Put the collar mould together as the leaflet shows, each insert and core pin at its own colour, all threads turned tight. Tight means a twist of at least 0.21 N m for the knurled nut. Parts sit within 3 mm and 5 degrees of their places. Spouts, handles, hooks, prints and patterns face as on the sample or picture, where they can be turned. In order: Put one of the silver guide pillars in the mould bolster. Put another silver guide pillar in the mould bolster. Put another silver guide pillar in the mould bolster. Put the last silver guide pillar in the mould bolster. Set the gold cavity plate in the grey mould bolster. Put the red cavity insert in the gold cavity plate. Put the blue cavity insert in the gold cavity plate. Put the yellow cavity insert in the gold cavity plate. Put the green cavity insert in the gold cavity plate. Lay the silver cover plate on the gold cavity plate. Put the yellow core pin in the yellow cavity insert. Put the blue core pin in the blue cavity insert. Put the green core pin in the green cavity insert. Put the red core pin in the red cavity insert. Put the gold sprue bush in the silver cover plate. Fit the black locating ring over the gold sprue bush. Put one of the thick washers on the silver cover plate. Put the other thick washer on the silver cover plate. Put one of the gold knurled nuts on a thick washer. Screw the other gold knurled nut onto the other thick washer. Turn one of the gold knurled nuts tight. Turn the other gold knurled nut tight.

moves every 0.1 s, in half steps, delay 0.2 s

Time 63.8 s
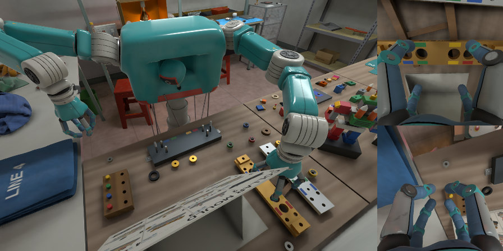C543 R409594352500600500582500443024t500482623i519500623m500519623r481500623e349527390 L560618318500600500594500467099t500557623i556500623m500444623r444500623e576562389

L498542506
L500540502
L500530502
L498520502
L500508500
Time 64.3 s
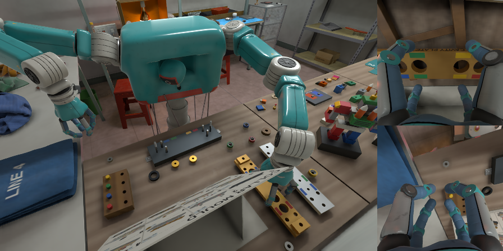C543 R409594352500600500582500443024t500482623i519500623m500519623r481500623e349527390 L560630319500600500594500467099t500557623i556500623m500444623r444500623e575568389

hold
hold
hold
Lt500490500i493500500m500507500r507500500
Lt500487500i489500500m500511500r511500500
Lt500489500i489500500m500511500r511500500
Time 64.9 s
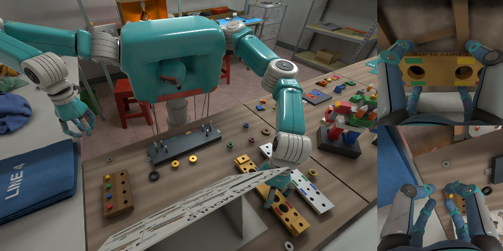C543 R409594352500600500582500443024t500482623i519500623m500519623r481500623e349527390 L560633319500600500594500467099t500557623i556500623m500444623r444500623e575570389

Lt500491499i485500499m500515499r515500499
Lt500475494i464500490m500536490r536500490
Lt500460485i446500473m500554473r554500473
L498488504t500457482i443500468m500556468r556500468
L500470506t500464488i450500477m500550477r549500477
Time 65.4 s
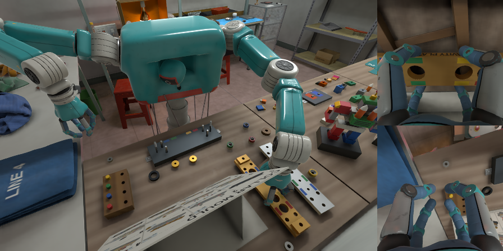C543 R409594352500600500582500443024t500482623i519500623m500519623r481500623e349527390 L560633319500600500594500467076t500545623i545500623m500456623r456500623e575570389

L503454522t500471492i458500484m500542484r542500484
L505450552500500500500t500478496i467500491m500533491r533500491
L509456576t500485499i477500496m500523496r523500496
R500496502 L510462586t500493500i488500499m500512499r512500499
L506468590t500497500i494501500m500505500r505501500
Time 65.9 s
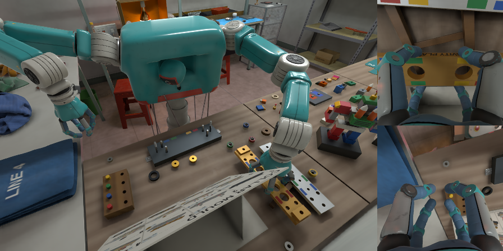C543 R409594352500600500582500443024t500482623i519500623m500519623r481500623e349527390 L560626327500600500594500466076t500545622i545500623m500456623r456500623e584567393

L504472590
L501476582t500491499i486501498m500514498r514501498
L494476569t500482497i474501494m500526494r525501494
L489480551502506500500t500477495i467501491m500533491r533501491
L488486533502518500500t500479496i469501492m500530492r530501492
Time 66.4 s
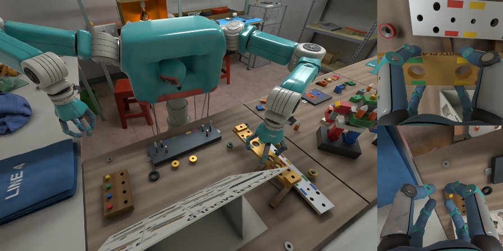C543 R409594352500600500582500443024t500482623i519500623m500519623r481500623e349527390 L562619349500600499594499467078t500546623i546500624m500455624r455500624e603563407

L489490521500528500500t500484497i476501495m500524495r524501495
L489490517500534500500t500489498i482501497m500518497r517501497
L489488517500538502500t500492499i486501498m500513498r513501498
L487488517500538502500t500494500i489501499m500510499r510501499
L487490517500536500500t500493500i489501499r511501499
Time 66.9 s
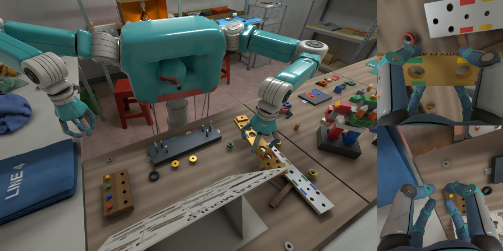C543 R409594352500600500582500443024t500482623i519500623m500519623r481500623e349527390 L559617357501600500584500446077t500545623i545500623m500455623r455500623e607562411

L487490517500536500500t500489499i484501498m500515498r515501498
L485490515500538500500t500484498i477501496m500523496r522501496
L485490515500536500500t500483497i474501495m500525495r525501495
L483490513500536500500t500484497i476501495m500524495r524501495
L483488513500536500500t500486498i479502496m500521496r521502496
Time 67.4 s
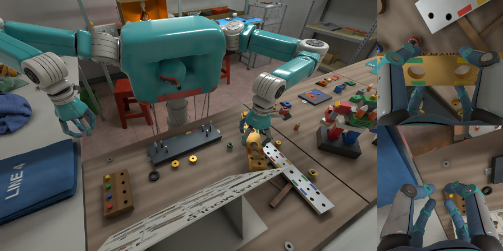C543 R409594352500600500582500443024t500482623i519500623m500519623r481500623e349527390 L555616361500600500560500420077t500545623i545500624m500455623r455500623e607561411

L483490513500538500500t500489498i482502497m501518497r517502497
L483490511500536500500t500491499i485502498m501515498r515502498
L481490509500536500500i486502498m501514498r514502498
L481490509500536502500i485502498r514502498
L481490509500536502500t500488498i482502497m501517497r517502497
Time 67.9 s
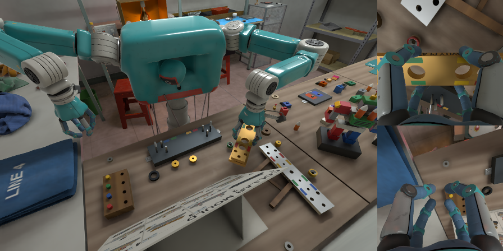C543 R409594352500600500582500443024t500482623i519500623m500519623r481500623e349527390 L550614364500600500528500404077t500546623i545500624m500455623r455500623e606560410

L481490509500536500500t500487498i481502497m501519497r518502497
L480490507500538500500i480502497m501519497r519502497
L480492507498538500500t500488498i481502497m501518497r518502497
L480492507498536500500t500489498i482502497m501517497r517502497
L480492507500536500500t500490499i483502498m501516498r516502498
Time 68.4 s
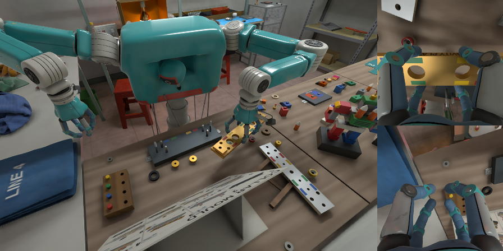C543 R409594352500600500582500443024t500482623i519500623m500519623r481500623e349527390 L545613366500600500492500400077t500545623i545500624m500455623r455500623e604560408

L480490505500536500500i484502498m501516498r515502498
L480490505500536500500i484502498m501515498r515502498
L480492505500536500500t500489499i483502498m501516498r516502498
L480492505500536500500t500488498i481502497m501518497r518502497
L478492505500536502500i481503496m501518497r518503497e487494489
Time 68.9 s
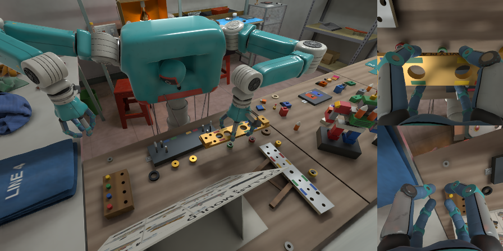C543 R409594352500600500582500443024t500482623i519500623m500519623r481500623e349527390 L540613367500600500458500409077t500546623i545500624m500455623r455500623e602560405

L478490505500538502500i481503496m501518497r518503497e487494489
L480490503500538500500t500489499i482503497m501517497r517503497e485494487
L480492503500536500500t500490499i484503498m501516498r516503498e487496489
L480492503500536500500i485503498m501515498r515503498
L480492505500536500500i485503498m501515498r515503498
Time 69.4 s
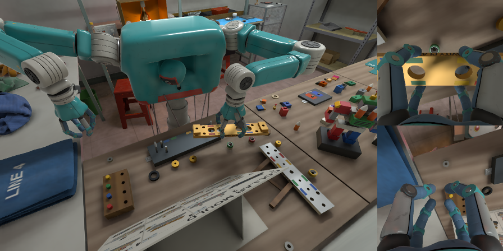C543 R409594352500600500582500443024t500482623i519500623m500519623r481500623e349527390 L534612368500600500429500430077t500545623i545500623m500455623r455500623e598559402

L480492505500536500500t500489499i483503498m501516498r516503498
L478490505498536500500i483503497m501517497r517503497
L480490503498536502500i483503497m501517497r517503497
L480492503500536502500i482503497m501517497r517503497
L480492503500536500500i482503497m501517497r517503497
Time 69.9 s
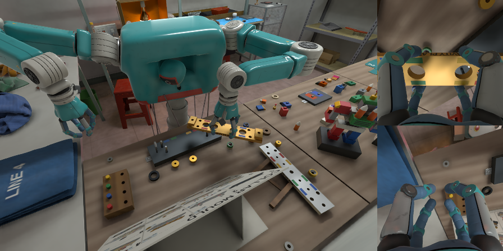C543 R409594352500600500582500443024t500482623i519500623m500519623r481500623e349527390 L528611369500600500409500458077t500545623i545500623m500455623r455500623e595559399

L478492505500536500500i483503497m501517497r517503497
L478492505500538500500i483503497m501517497r517503497
L480492503500538500500i483503497m501517497r516503497
L480492503500536500500i483503497m501517497r516503497
L480492505500536500500i483504498m501517498r516504498
